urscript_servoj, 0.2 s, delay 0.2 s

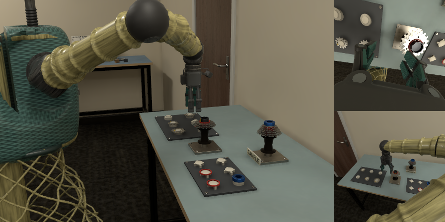R joints 139 59 39 123 -73 -73 71, 599 -321 161, 0 0 -100, -35 -94 0, 74. Torso joints 617. Base. Camera -95 -1577 564, 40 87 -28, 91 -42 -3
servoj([2.4315, 1.0315, 0.6795, 2.1475, -1.2800, -1.2698, 1.2389])
rq_move(88)
set_torso([0.617])
set_base([0.000, 0.000, 0.0000])

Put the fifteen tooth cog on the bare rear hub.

servoj([2.3394, 0.8783, 0.7127, 2.1963, -1.2847, -1.1337, 1.5507])
rq_move(82)
